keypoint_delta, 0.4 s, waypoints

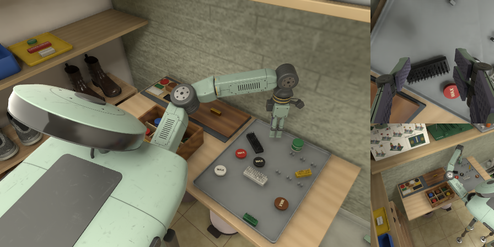R 303 741 725, -1 100 0, -12 0 -99, 60. Base. Camera 864, -6 69 73, 100 8 0

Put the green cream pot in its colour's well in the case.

R593514486515500499489501504 B499500500
